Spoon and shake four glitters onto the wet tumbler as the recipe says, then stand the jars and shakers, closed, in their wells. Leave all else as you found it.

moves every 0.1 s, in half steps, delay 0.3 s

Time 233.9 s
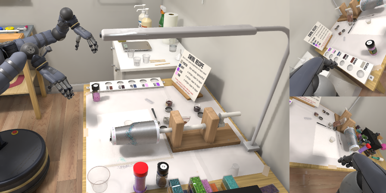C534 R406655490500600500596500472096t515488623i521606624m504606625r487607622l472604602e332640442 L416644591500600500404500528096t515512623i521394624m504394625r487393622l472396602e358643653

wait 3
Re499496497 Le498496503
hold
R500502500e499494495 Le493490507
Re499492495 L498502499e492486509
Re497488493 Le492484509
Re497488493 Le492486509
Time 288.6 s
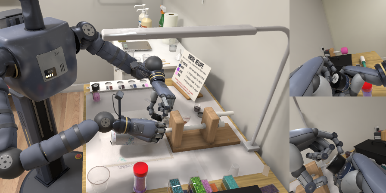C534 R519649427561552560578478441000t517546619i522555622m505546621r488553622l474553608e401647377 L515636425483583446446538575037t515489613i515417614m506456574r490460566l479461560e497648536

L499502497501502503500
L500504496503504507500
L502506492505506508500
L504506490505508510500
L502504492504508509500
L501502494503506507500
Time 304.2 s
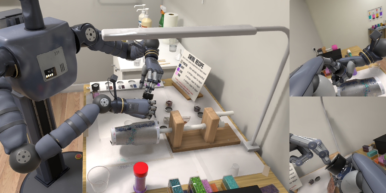C534 R512647459552549569585479451000t515545620i523553623m504544621r488552622l473551607e408650385 L504633470475586455465535587071t515496625i523409625m506410625r490460567l478461560e484641577

L490518496m500502502
L489522495i501505501
Rt505529483i497486494l500501501 L487524494
L486524496m501502501
L486526496i500504500
hold
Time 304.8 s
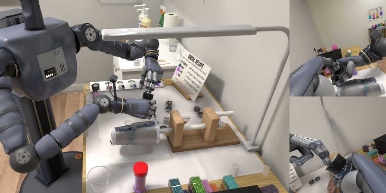C534 R512647459552549569585479451000t515545620i522553623m504544621r488552622l473552607e408651385 L504633470475586455465535587071t515496625i524410625m506410625r490460567l478461560e484641577

hold
L492516490507504504500t500499499i499506500m501504501
L498508485506502506500t500497500i499505501m500505501
L507498476505498508500t500499500i500502501m500501501r500500499
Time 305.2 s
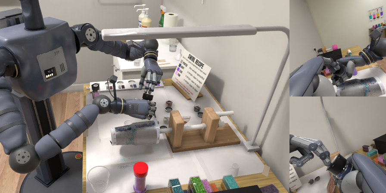C534 R511647459553549569585479451000t515546619i519554623m504545621r488552622l471554609e408651385 L504634469476586455464536586071t515496625i524410625m506410625r490460567l478461560e483642577

L517488468503494507500t500492500i499504500m500504500r500500498l501500499
L524480465499492506500t500498500i500497500m500499501r500500499l501500500
Ri501484492l502499500 L524476468499492506500i500495500
L518478474500494504500i500494500m501497501r500500501
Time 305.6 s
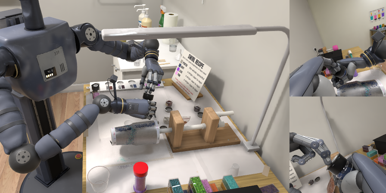C534 R512647459552549570585479451000t515546619i519555623m504545621r488552622l471554609e409650385 L505632466475585453461536585062t515494625i524418626m506415625r490460566l478461560e487642573

L513484482499496502500i500498500m501497500
Ri496486494l500499500 Li500501500m500499500
L501496498i500501500
Lm500501500
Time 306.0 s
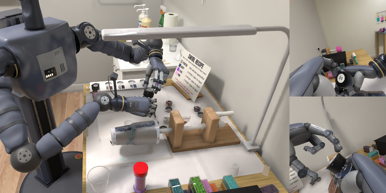C534 R512645460552550569585479451000t517546619i524553622m504545621r488552622l473554609e410649385 L510627460474583450456536582063t515492624i524413625m506414626r490460566l479461560e491642566

hold
Rt505526486l501498500
R502500501t504524487
R503502502501500498500t504523488i502486494m500499499 L500502500
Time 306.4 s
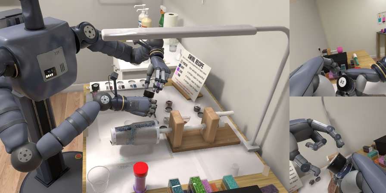C534 R512645460552550569585479451000t515547619i518555623m504545621r488552622l471554609e410649385 L511626460474583450455536582063t515492624i524414625m506414626r490460566l479461560e492642566

R506502501t504522489l501500500 L498506499
R506502501503498499500i502487495 L496510495
Rt503521490m501500500 L495514490
R500500500501500498500 L494518487
